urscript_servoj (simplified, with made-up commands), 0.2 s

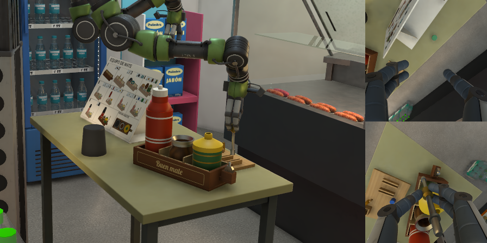R joints 16 28 63 33 -84 100, 631 -334 189, -6 -11 -99, -46 -88 12, 9, tips 0 -14 145, 12 13 147, -12 13 146. L joints -7 7 118 -38 -105 -127, 502 234 343, 0 0 -100, 46 89 0, 64, tips 0 41 146, 12 -40 147, -12 -40 147. Torso joints 828. Base. Camera 248 -1935 666, 13 95 -28, 99 -13 5
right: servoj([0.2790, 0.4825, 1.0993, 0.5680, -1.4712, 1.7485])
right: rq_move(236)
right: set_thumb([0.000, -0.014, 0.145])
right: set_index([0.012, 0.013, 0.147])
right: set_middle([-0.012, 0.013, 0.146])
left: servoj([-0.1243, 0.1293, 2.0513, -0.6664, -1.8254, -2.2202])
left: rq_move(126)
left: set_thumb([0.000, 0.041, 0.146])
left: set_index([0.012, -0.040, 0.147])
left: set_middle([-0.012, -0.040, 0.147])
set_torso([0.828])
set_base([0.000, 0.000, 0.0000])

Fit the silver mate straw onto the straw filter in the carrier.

right: servoj([0.3575, 0.4878, 1.1037, 0.5693, -1.5220, 1.6873])
right: rq_move(255)
right: set_thumb([0.000, -0.010, 0.144])
right: set_index([0.012, 0.007, 0.145])
right: set_middle([-0.012, 0.010, 0.145])
left: rq_move(125)
left: set_index([0.012, -0.039, 0.147])
set_base([0.000, 0.000, 0.0001])
